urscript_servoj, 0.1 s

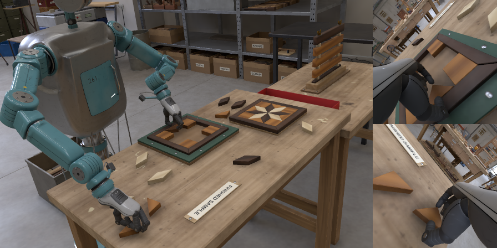R joints 82 56 -112 57 -83 21 -172, 586 -498 8, 0 0 -100, 100 -7 0, 21, tips 16 22 107, 17 73 108, 6 44 74. L joints 46 33 -70 118 19 -76 55, 423 70 26, 0 0 -100, -94 35 0, 21, tips 17 -22 106, 17 -72 108, 6 -44 66. Torso joints 339. Base. Camera 1126 -1074 687, -44 79 -43, 89 44 -12
servoj([1.4384, 0.9724, -1.9528, 0.9958, -1.4501, 0.3748, -3.0059]) # right
rq_move(198) # right
set_thumb([0.016, 0.022, 0.107]) # right
set_index([0.017, 0.073, 0.108]) # right
set_middle([0.006, 0.044, 0.074]) # right
servoj([0.7960, 0.5795, -1.2256, 2.0639, 0.3288, -1.3316, 0.9663]) # left
rq_move(199) # left
set_thumb([0.017, -0.022, 0.106]) # left
set_index([0.017, -0.072, 0.108]) # left
set_middle([0.006, -0.044, 0.066]) # left
set_torso([0.339])
set_base([0.000, 0.000, 0.0000])

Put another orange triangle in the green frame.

servoj([1.4392, 0.9726, -1.9538, 0.9971, -1.4518, 0.3746, -3.0037]) # right
rq_move(193) # right
set_thumb([0.016, 0.020, 0.106]) # right
set_index([0.017, 0.071, 0.107]) # right
servoj([0.8104, 0.6141, -1.2049, 2.0985, 0.3670, -1.3400, 0.9515]) # left
rq_move(187) # left
set_thumb([0.016, -0.017, 0.107]) # left
set_index([0.016, -0.076, 0.108]) # left
set_middle([0.006, -0.044, 0.068]) # left
set_base([0.000, 0.000, 0.0003])
